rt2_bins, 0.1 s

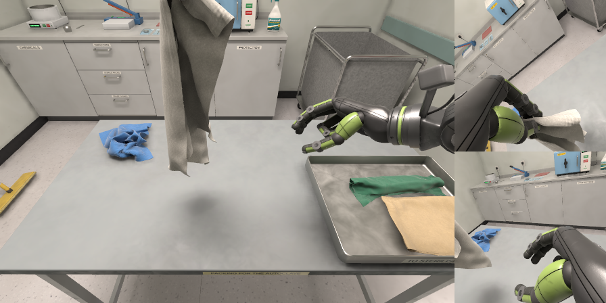R 441 -151 1082, 2 77 -64, 99 8 12, 40, tips 15 20 125, 23 75 126, 6 74 125, -10 40 66, -21 39 60. L 438 51 1319, 0 0 -100, -100 3 0, 0, tips 14 -39 125, 25 -52 126, 8 -52 126, -10 -43 56, -22 -42 51. Base. Head 0 42. Camera 105 -2 1347, 74 0 -67, 0 -100 0

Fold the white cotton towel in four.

0 128 129 128 128 128 128 150 128 128 128 128 128 128 128 128 128 128 128 128 128 128 128 128 128 129 128 128 120 254 128 128 128 128 128 128 128 128 128 128 128 128 128 128 128 128 128 128 128 128
